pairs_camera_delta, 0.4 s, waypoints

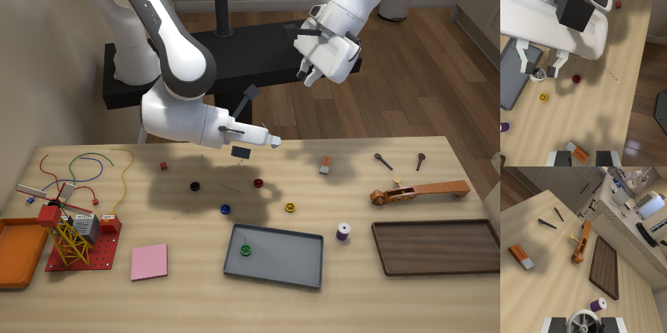R 48 -59 800, 96 19 21, 19 11 -98, 25. L 125 -201 806, -49 76 43, -28 -61 74, 18. Camera 738, -1 -66 -75

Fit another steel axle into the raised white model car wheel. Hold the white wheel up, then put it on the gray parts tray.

R: position x=+1 y=+33 z=-2 rotation rx=-41.4 ry=-14.4 rz=+3.5 grip=-25 | L: position x=+25 y=-35 z=+17 rotation rx=-2.0 ry=+4.6 rz=-9.8
